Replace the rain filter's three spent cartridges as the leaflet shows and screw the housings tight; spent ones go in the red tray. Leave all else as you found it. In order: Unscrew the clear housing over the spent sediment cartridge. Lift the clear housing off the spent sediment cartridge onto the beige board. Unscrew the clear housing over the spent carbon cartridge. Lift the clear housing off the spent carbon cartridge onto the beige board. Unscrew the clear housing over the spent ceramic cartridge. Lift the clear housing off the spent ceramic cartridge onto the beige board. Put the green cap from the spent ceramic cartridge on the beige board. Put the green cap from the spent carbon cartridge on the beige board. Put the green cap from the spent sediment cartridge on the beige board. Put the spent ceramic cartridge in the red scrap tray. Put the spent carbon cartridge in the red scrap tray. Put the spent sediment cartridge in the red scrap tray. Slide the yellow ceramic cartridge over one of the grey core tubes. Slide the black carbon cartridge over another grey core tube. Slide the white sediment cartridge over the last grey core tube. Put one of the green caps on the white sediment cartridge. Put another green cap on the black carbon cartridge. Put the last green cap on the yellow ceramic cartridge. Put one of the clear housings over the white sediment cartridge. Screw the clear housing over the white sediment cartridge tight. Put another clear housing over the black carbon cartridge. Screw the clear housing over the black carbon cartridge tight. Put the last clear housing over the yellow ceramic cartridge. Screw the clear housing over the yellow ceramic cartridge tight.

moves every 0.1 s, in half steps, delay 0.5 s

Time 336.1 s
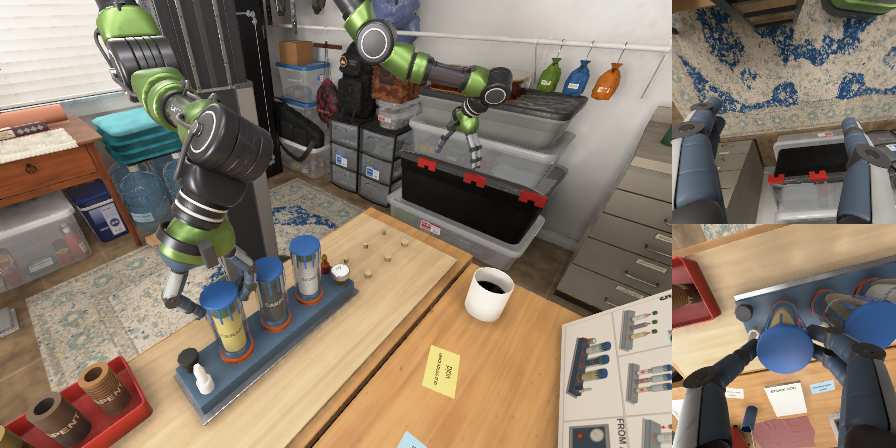C536 R456589329501600500583499556047t500468644i512532646m488532646e414523404 L596602488500600500444500583126t500575645i512426647m488426647e526523496

Rt500496500i500503500m500503500
Ri500503500
Rm500502500
hold
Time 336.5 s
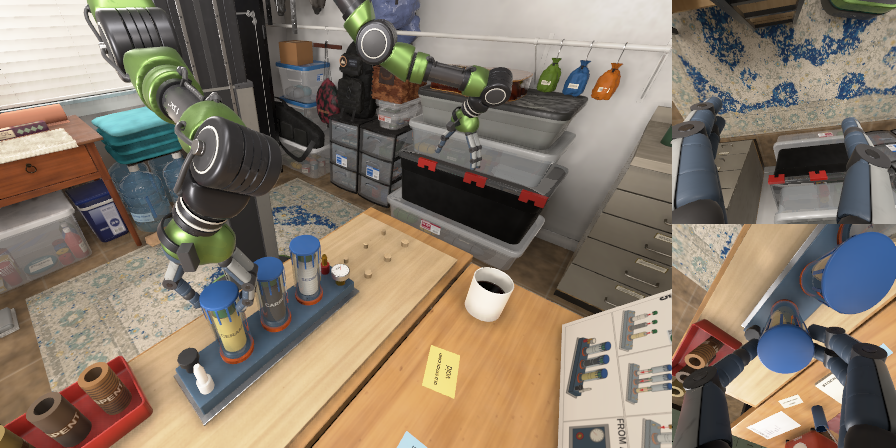C536 R456589329500600500600500505050t500467645i512534646m488534646e420514396 L596602488500600500444500583126t500575645i512426647m488426647e526523496

Rt500499500
R498500500500478500500t500498500
R498500500500436498500t500498501
R498502500500402498500
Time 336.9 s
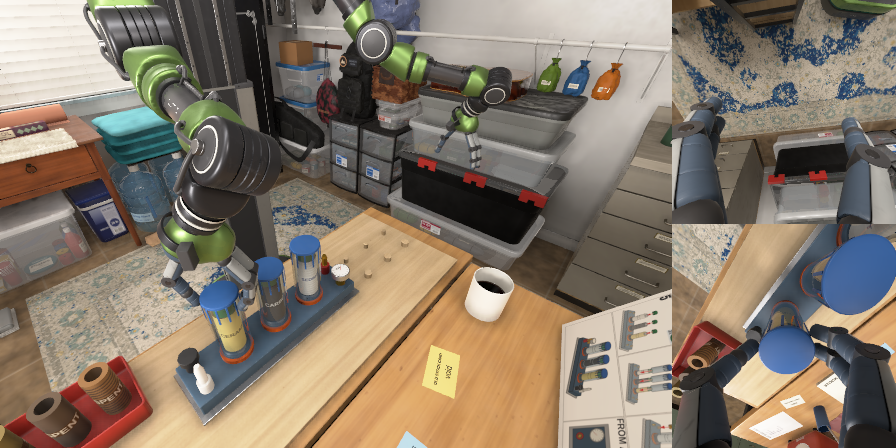C536 R455589329500600500600500505058t500463645i512537646m488537646e420513396 L596602488500600500444500583126t500575645i512426647m488426647e526523496

R496500501498384500500
R496500501498382500500
R496502501498380500500
R498502498498380500500
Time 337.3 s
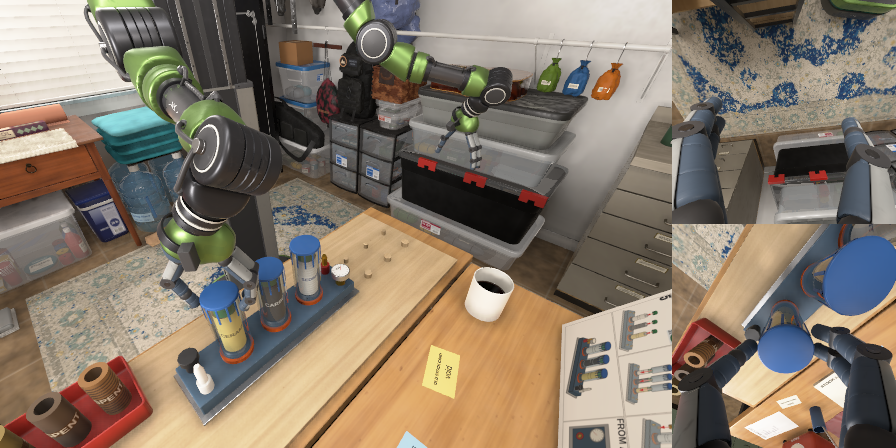C536 R456589329500600500599500513059t500461645i512538646m488538646e420514396 L596602488500600500444500583126t500575645i512426647m488426647e526523496

R498502498498380500500
R498500498498380498500
R498500500500380498500
R498500498498402498500t500505500i500495500m500495500
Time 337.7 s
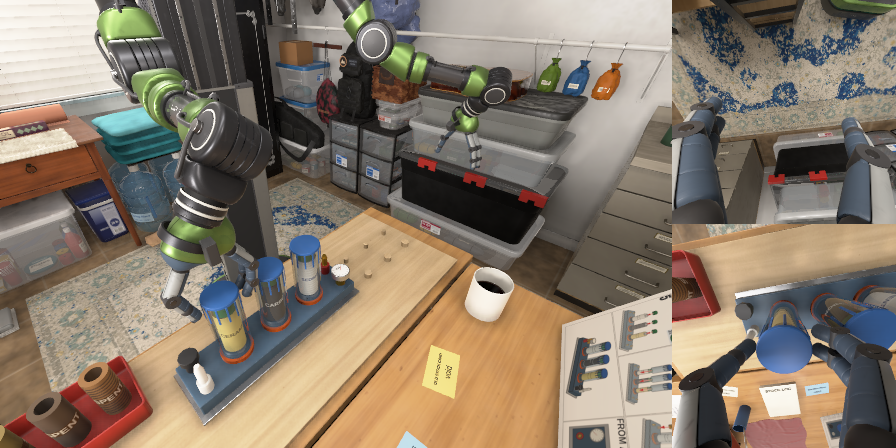C536 R456589329500600501566499575061t500460646i512538646m488538646e413525407 L596602488500600500444500583126t500575645i512426647m488426647e526523496

R498502498498442498500
R498502498498474498500t500505500i500495500
Rt500505500i500496500m500496500
R496502501500520500500t500508498i500493499m500494499
